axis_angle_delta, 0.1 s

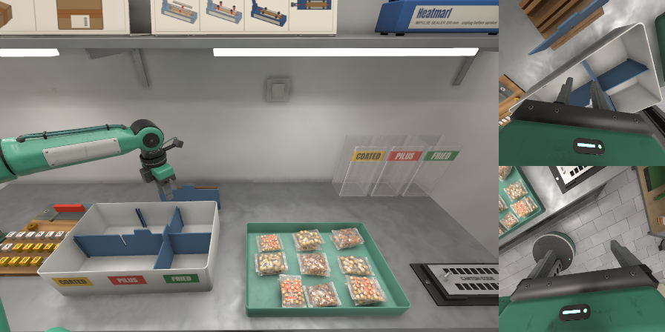R 338 -470 1129, 15 -1 -99, 0 -100 1, 110. L 524 430 994, 0 -1 -100, -42 -91 1, 36. Base. Head 17 34. Camera 138 26 1438, 79 24 -57, 29 -96 0

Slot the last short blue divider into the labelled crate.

right position: 0.0 0.0 0.0
left position: 1.7 0.9 0.2; rotation: 0.05 0.03 -1.00 8.8
base: 0.0 0.0 0.0
head: -0.1 0.0
